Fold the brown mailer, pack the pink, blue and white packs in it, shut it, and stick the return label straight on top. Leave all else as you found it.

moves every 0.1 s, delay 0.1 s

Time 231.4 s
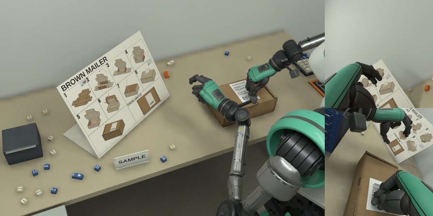C545 R586752525497600499400497493000t515565615i521544622m505539617r490543555l478542550e691680541 L530735512445557561538582458060t515491624i524416625m506416625r490460566l479461559e550751391

R486495483t499495505i502497497m499508504r499501498l500501498
R488507484t497487508i503501499m498511505r500501498
R495516493t497480508i502506501m499512505r500501499
R500514499t497481507i502505501r500499502l501499503
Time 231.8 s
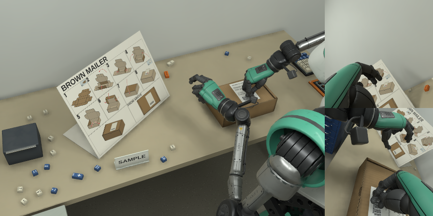C545 R582751520497600499400497492000t515564618i524545621m504545619r490544554l477543548e686679542 L530735512445557561539582458060t515491624i524416625m506416625r490460566l479461559e550751391

Rt497486505m500506503r500498504l501498504
R501499501t499500501i499497500m499499500r500498505l501498505
R501490501t501515490i496491497m500491495
R500488501t504524480i495485494m499486493r500501500l501500500
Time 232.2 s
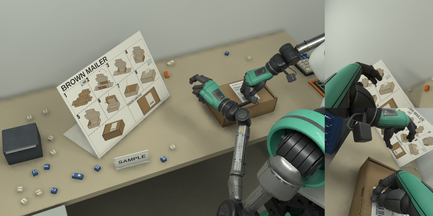C545 R582752520496600499400496493000t515561620i525546621m504548620r490542558l478541553e686680542 L530735512445557561539582458060t515491624i524416625m506416625r490460566l479461559e550751391

Rt502518485i496489495m498490495r500501498e499495499
Rt502522482i494486493m497490495
Rt504523482i496483491l500501499
Rm499494497
